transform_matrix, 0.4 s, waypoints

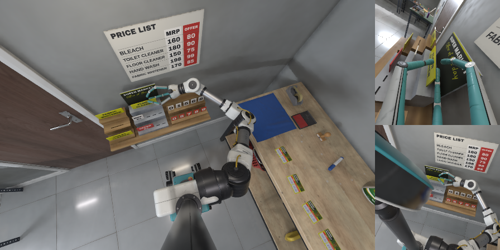R 598 95 180, 12 94 -30, 99 -11 5, 21, tips 0 -17 200, 14 8 199, -15 8 200. Base. Camera 64 -21 955, 36 -9 -93, -24 -97 0
matrix: -0.015 0.992 0.124 0.598 0.308 -0.113 0.945 0.095 0.951 0.052 -0.304 0.180; gripper: 0.021; thumb: 0.000 -0.017 0.200; index: 0.014 0.008 0.199; middle: -0.015 0.008 0.200
base: 0.000 0.000 0.000

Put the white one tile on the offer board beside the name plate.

matrix: -0.036 0.990 0.138 0.586 0.463 -0.106 0.880 0.048 0.886 0.096 -0.454 0.206; gripper: 0.022; index: 0.015 0.008 0.199; middle: -0.016 0.008 0.200
base: 0.000 -0.001 0.000
